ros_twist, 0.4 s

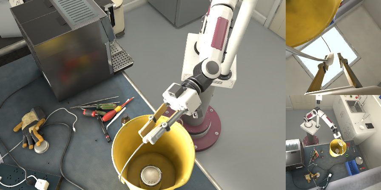R 225 782 404, 52 84 -16, -73 53 44, 33. Camera 174 1140 1112, 11 -57 -82, -98 -19 0

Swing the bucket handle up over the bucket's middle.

twist: {linear: {x: -0.024, y: -0.126, z: 0.108}, angular: {x: 0.00, y: 0.00, z: 0.00}}
gripper: {position: 0.070}
